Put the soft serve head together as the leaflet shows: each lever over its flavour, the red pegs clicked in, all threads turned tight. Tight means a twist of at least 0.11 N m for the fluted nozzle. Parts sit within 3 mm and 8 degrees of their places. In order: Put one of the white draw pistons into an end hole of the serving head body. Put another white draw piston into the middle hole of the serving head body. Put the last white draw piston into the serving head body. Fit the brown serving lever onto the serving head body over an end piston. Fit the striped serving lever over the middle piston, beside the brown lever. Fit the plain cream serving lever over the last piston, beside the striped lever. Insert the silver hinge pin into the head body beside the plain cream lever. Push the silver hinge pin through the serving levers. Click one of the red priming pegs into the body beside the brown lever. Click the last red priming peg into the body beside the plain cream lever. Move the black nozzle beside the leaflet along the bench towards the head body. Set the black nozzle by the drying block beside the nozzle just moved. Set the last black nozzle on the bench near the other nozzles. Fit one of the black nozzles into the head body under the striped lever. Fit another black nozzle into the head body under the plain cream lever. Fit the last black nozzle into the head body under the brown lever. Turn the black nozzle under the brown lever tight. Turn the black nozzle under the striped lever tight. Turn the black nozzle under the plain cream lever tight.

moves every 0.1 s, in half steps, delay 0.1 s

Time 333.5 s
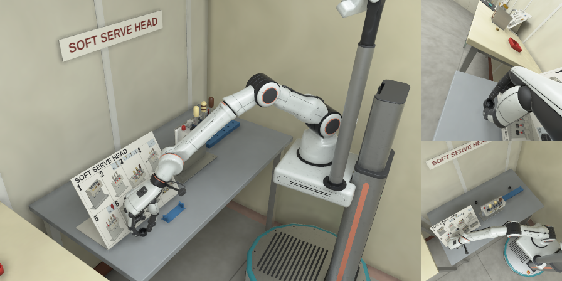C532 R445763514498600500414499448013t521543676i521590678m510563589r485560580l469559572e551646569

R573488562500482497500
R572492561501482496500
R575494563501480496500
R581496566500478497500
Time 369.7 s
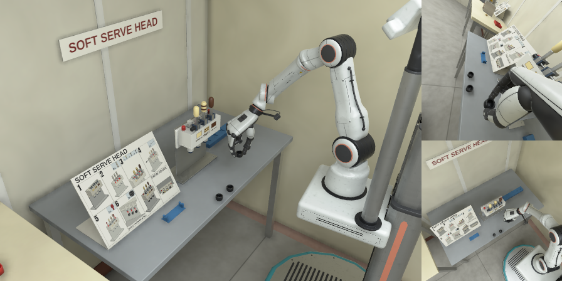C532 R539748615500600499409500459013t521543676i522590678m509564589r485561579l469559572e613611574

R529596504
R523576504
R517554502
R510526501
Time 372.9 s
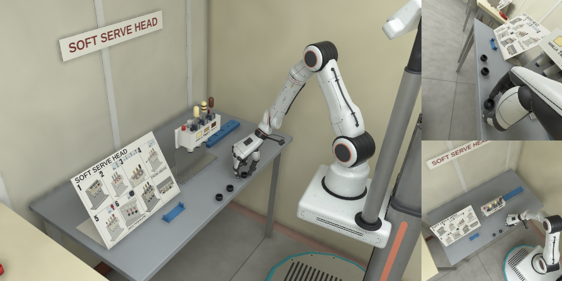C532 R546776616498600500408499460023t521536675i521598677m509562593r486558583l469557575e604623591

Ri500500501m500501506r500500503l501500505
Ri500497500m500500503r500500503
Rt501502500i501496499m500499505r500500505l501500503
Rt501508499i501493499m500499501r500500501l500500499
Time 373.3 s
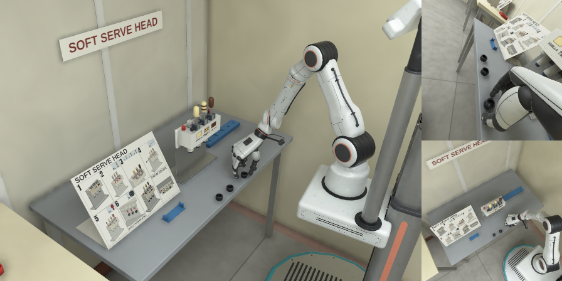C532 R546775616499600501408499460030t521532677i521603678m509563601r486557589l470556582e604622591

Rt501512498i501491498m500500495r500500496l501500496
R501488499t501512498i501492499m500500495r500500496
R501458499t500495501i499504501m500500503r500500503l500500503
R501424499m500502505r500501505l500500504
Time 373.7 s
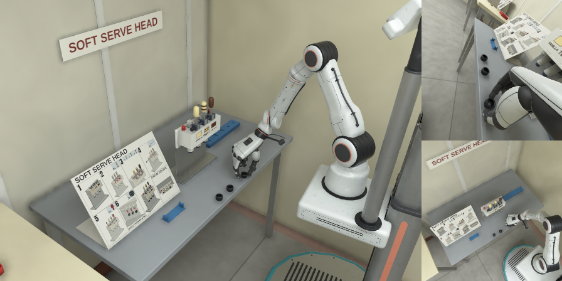C532 R546775616499600501408499460014t522542675i523593676m509562598r486557588l470556580e605622591

R501402499t499491501m500500503r500500503
R484404491499504501500t500498500m500500503r500500502l500500501
R453426477499512501500
R428444463497522503500
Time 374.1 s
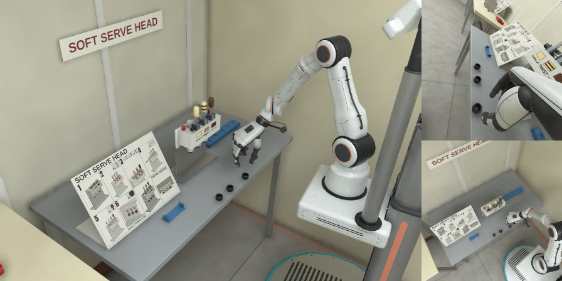C532 R545757615497600501408498461027t521532677i522600678m509562604r486557593l470556584e612613579

R417456455496528504500
R421460451492532506500
R427462449489534506500
R436462451488534508500
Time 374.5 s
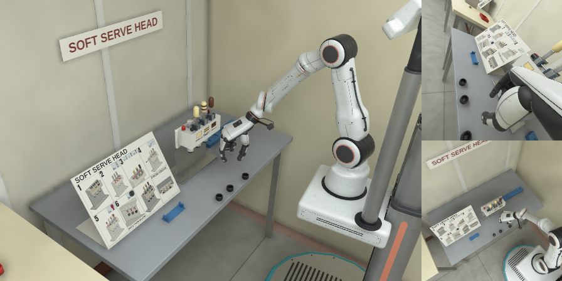C532 R528747606496600498402495480027t522533677i522600678m509562605r486557594l469556584e612610569

R443464452485534508500
R453468456483534507500
R461470457483534507500
R465470458483532507500
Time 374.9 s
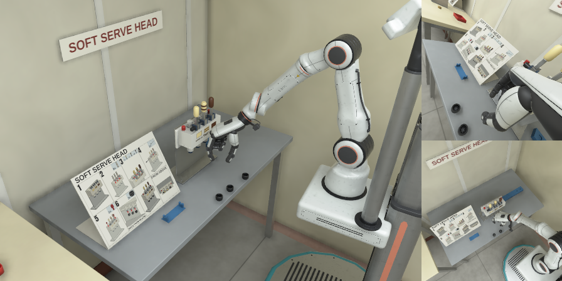C532 R515739596491599489401491507027t522533677i522600678m509562605r486557594l469556584e614608562

R468470461481532507500
R469474462481530507500
R472474459480532504500
R479474452490526502500
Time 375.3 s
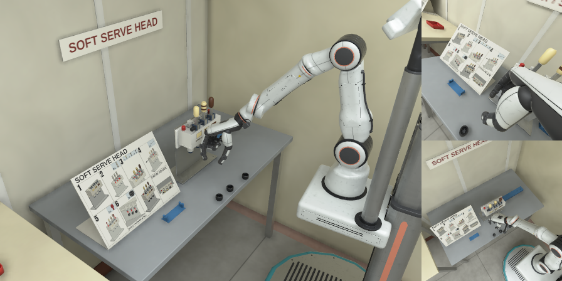C532 R507733586483596478406490532027t522533677i522600678m509562605r486557594l469556584e616606557

R485476441506514500500
R493482438520500496500
R501488450529490494500
R508492461532486494500
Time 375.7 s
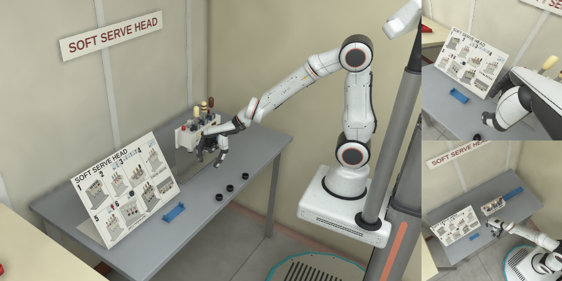C532 R503729575481597482410490543027t522533677i522600678m509562605r486557594l469556584e621605551

R509496468532486494500
R508494473534488495500
R510496474535492494500
R508498475522502496500
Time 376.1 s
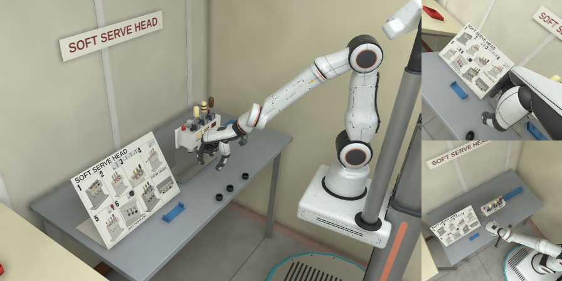C532 R505728569486599506406485531027t522533677i522600678m509562605r486557594l469556584e626604547

R506500478500518503500
R505502483486528507500
R505504486482530508500
R503506487481530510500
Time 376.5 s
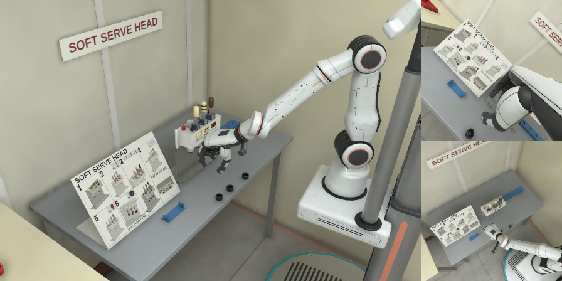C532 R506728564486598513410482541027t522533677i522600678m509562605r486557594l469556584e626604546

R502506489481530510500
R504506490482530508500
R505506491482532508500
R505506494482532508500
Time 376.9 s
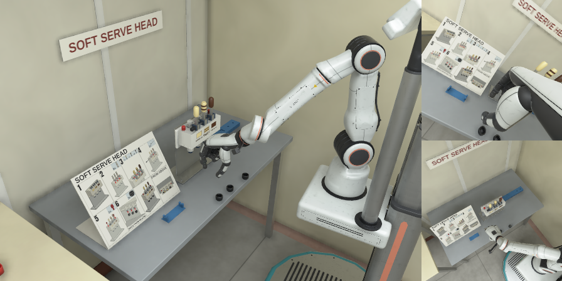C532 R506729561481598502423483562027t522533677i522600678m509562605r486557594l469556584e625604545

R505508494484532509500
R507510495484532509500
R507512495485530508500
R507510498486532509500
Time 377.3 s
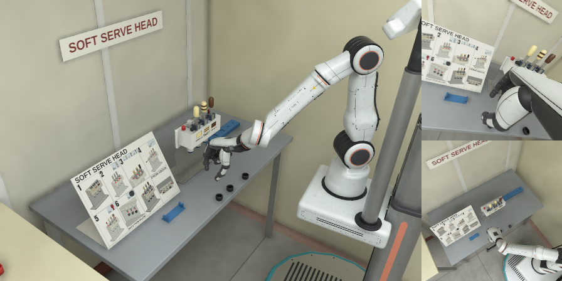C532 R507731559473596495442488581027t522533677i522600678m509562605r486557594l469556584e623604545

R508510499486532509500
R510512501488532508500
R510514504489534509500
R510516504488534511500
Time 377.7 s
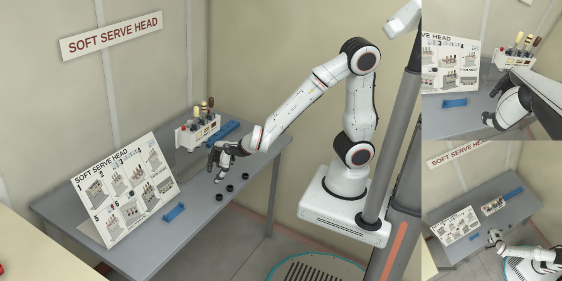C532 R508733559465593492465494593027t522533677i522600678m509562605r486557594l469556584e620605544

R512516505491532510500
R513516506491532510500
R513516506491534510500
R513516509494534510500
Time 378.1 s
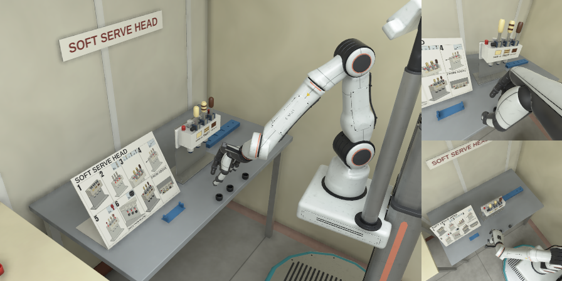C532 R510737560455589495490500599027t522533677i522600678m509562605r486557594l469556584e615606542

R515518510495534512500
R518520510497534513500
R518520513499534513500
R519520514499534513500
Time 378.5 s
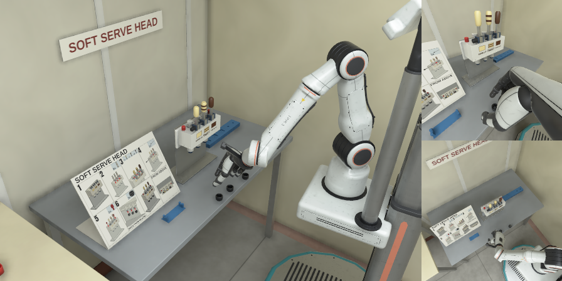C532 R512740562447585504516505599027t522533677i522600678m509562605r486557594l469556584e609607540

R522520514501534514500
R524522516502534515500
R521522516505532515500
R522522517507532517500
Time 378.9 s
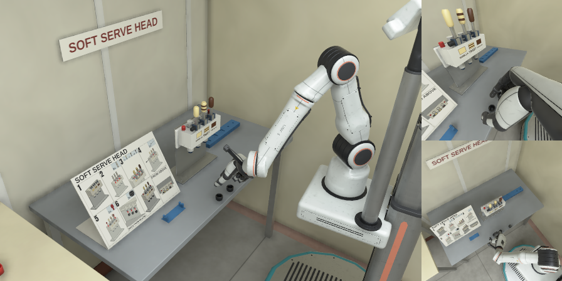C532 R516745566441578519540508591027t522533677i522600678m509562605r486557594l469556584e601610537

R527524518510530516500
R528526517511530518500
R527526518515528519500
R528526520517526520500
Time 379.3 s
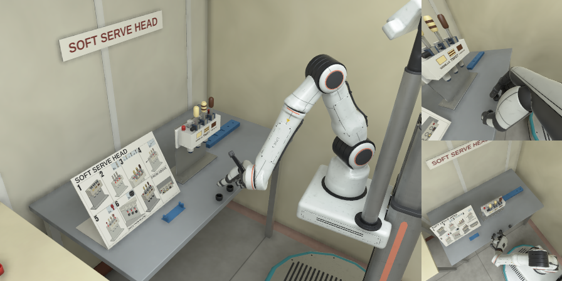C532 R521749571438568538559509580027t522533677i522600678m509562605r486557594l469556584e591616532

R528530520520524520500
R524524516517516517500
hold
R506500502501502501500
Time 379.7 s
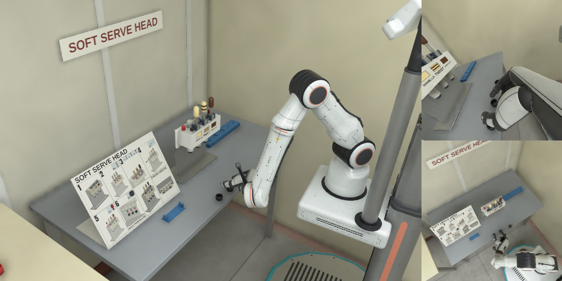C532 R526754575437553557570508571027t522533677i522600678m509562605r486557594l469556584e579626526

hold
hold
R512516508510506509500
R525534514522510520500
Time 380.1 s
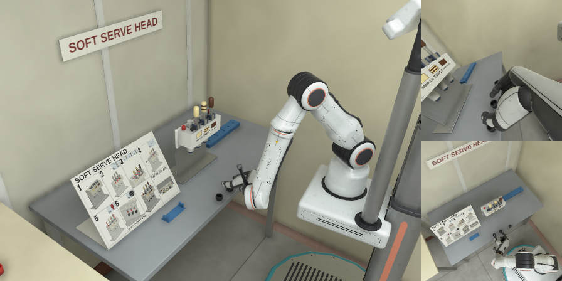C532 R527755576437552558571508570027t522533677i522600678m509562605r486557594l469556584e579626525

R529548515528506522500
R529554515530500521500
R531560514529494518500
R529562510526488515500
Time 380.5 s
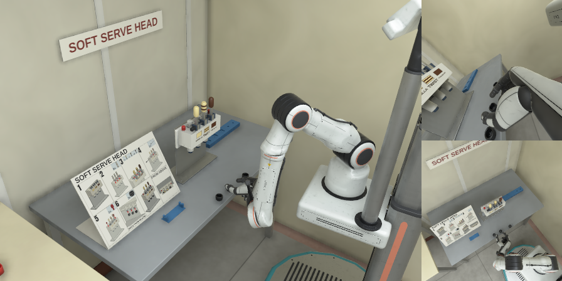C532 R532763579434530569573506568027t522533677i522600678m509562605r486557594l469556584e565645517

R526556507519488512500
R522546506515488508500
R513526503507492504500
hold
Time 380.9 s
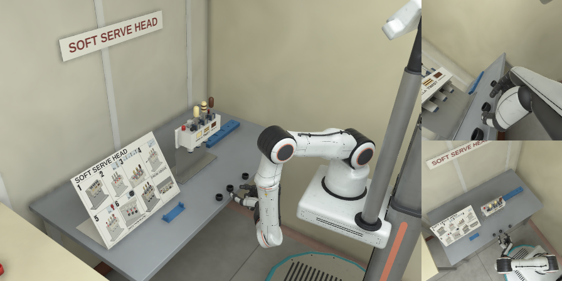C532 R536774581426511566567501575027t522533677i522600678m509562605r486557594l469556584e556669511

hold
hold
R492504515
R482508529
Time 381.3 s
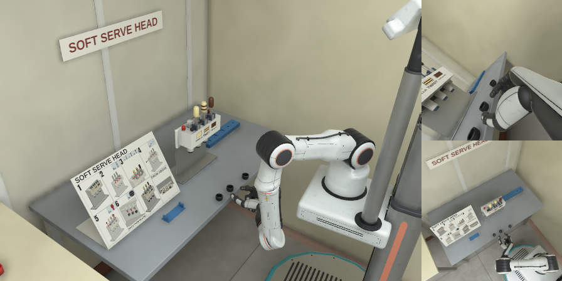C532 R537775581425510565566500575027t522533677i522600678m509562605r486557594l469556584e556671511

R477508535
R476506530
R479504524
R483502519
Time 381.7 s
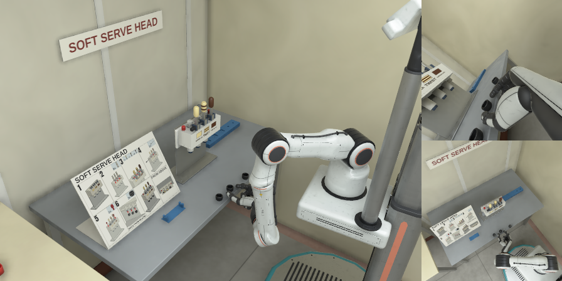C532 R532777587425510565566500575027t522533677i522600678m509562605r486557594l469556584e552673518

R489500512
hold
hold
hold
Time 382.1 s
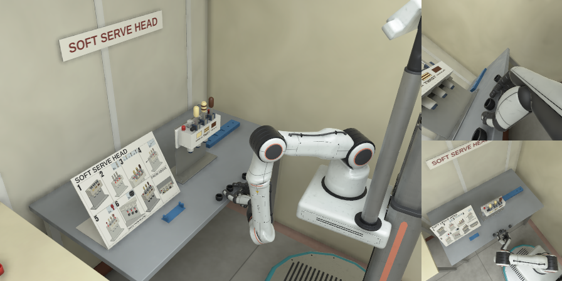C532 R529777590425511565566500575027t522533677i522600678m509562605r486557594l469556584e551673522

hold
hold
hold
R503500500
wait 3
Rt500506500i500495500
Rt500511500i500489500
Rt499512500i500488500
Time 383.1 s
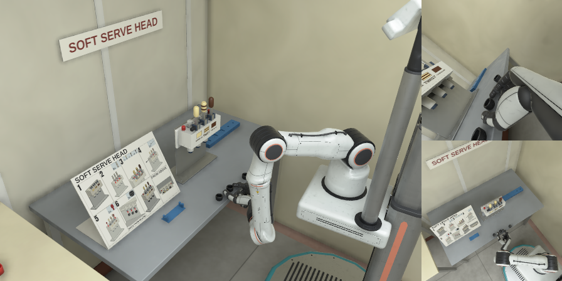C532 R529778590425511565566500575022t522536677i522598678m509562605r486557594l469556584e551673522

Rt500502499i500497499
Rt501506498i501493498m500500498r500500498l501500498
Rt501514496i502486496m500499495r500500496l501501496
Rt501518495i502483495r500500496
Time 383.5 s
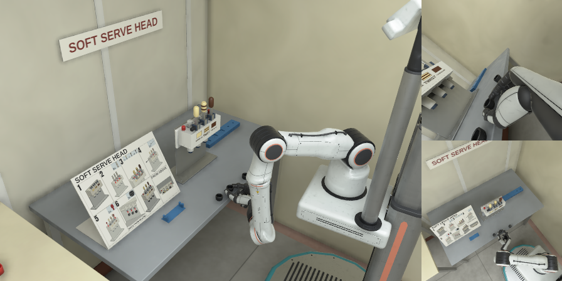C532 R529778590425511565566500575013t522542676i522591678m509562604r486557593l470556583e551673521

Rm500500495r500500496l501501496
Rt502518495i503483495m500500495r500500496l501501497
Rt502517496i503483495r500501496l500501497
Rm500500496r500501496l500501497
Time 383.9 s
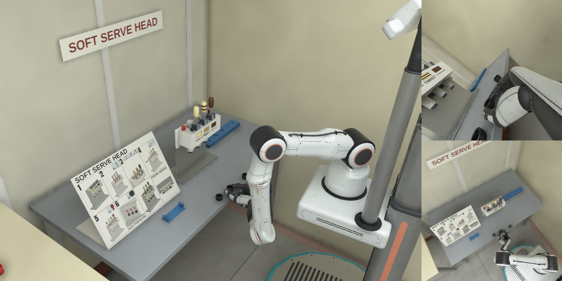C532 R529778590425511565566500575011t521543676i522590678m509562597r486557587l470557578e551673521

Rm500500496r500501496l500501497
Rm500500496r499501496l500501497
R500484503m500501496r499501496l500501497
R499456504
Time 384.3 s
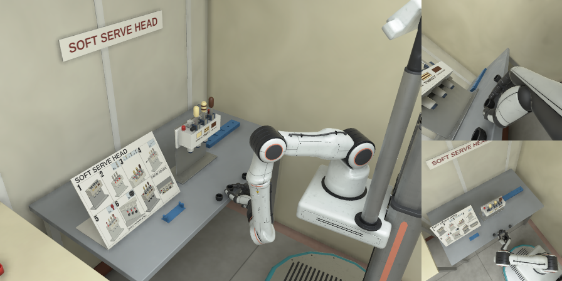C532 R529777590425511565566500575011t522543676i522590678m510562592r486559582l469559574e551673522

R491432513500502500500m500502498r500502498
R477418525500506500500
R460420542501508501500
R448436556501510501500
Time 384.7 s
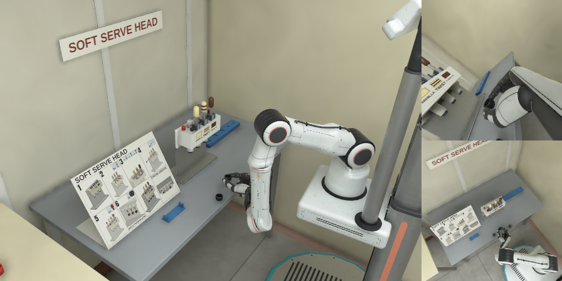C532 R525763594427512567567500574012t522543676i522590678m510564589r486560580l469559573e554660526

R439456566501510501500
R434474572501510501500
R432488576501508501500
R431496578501508501500
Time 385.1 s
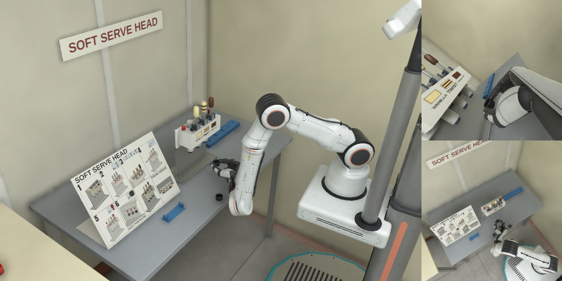C532 R512754608431511572572500569012t522543676i522590678m510564589r486560580l469559573e556652539

R434498575500506500500
R434498575500504500500
R444500566
R459500552
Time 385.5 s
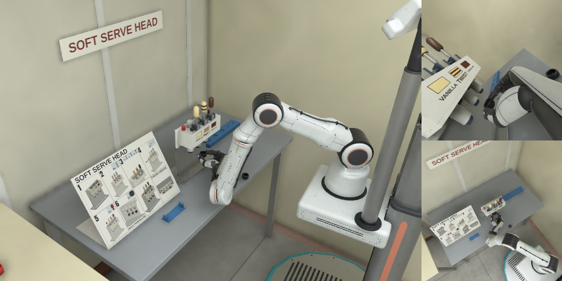C532 R497754625435510575575499566012t522543676i522590678m510564589r486560580l469559573e553657551

R478500531500500500500
R491500513
hold
hold
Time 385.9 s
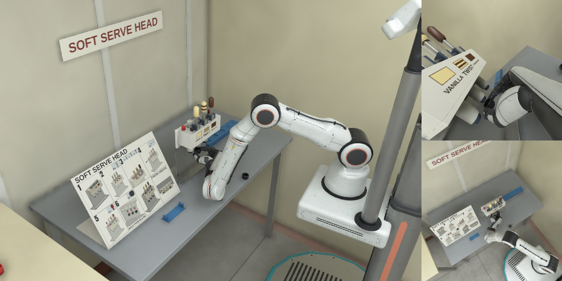C532 R492754630435510575576499565012t522543676i522590678m510564589r486560580l469559573e553660555

hold
R503490500496500502500
R504482498495500503500
R503478500
R503482500499500501500
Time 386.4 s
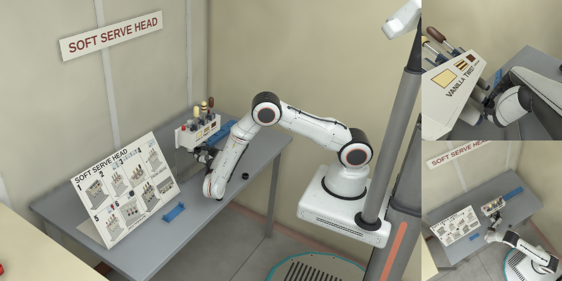C532 R492752630435511575575501566012t522543676i522590678m510564589r486560580l469559573e554657555

R501488501
hold
hold
R503494500
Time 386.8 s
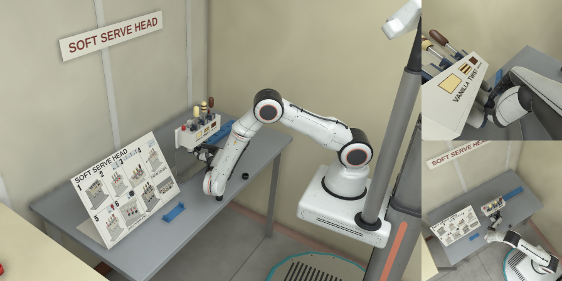C532 R492750630435511575575502566012t522543676i522590678m510564589r486560580l469559573e555655555

R503490503503498500500
R504488504503492500500
R506492505500484500500
R506494508499474501500
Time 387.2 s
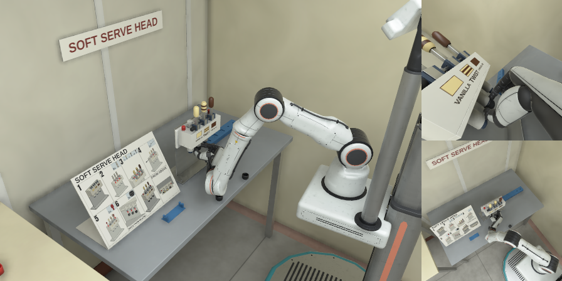C532 R492749630432511572573501569013t521543676i522590678m510564589r486560580l469559573e555654555

R508494509501468501500t503518495i502484495r499501499
R509494511501464501500
R508496509500464500500
R505498507500478500500
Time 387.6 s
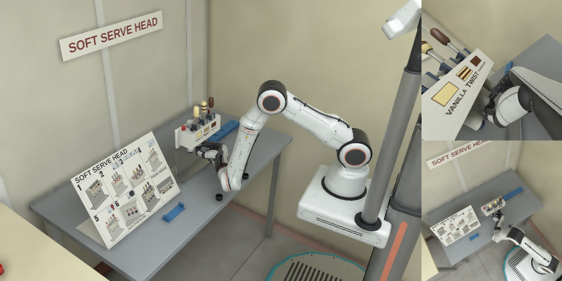C532 R492749630416510554554501584013t521543676i522590677m510564589r485561579l469559573e559649561

R503500503500492500500
R501504501
R501506501
hold
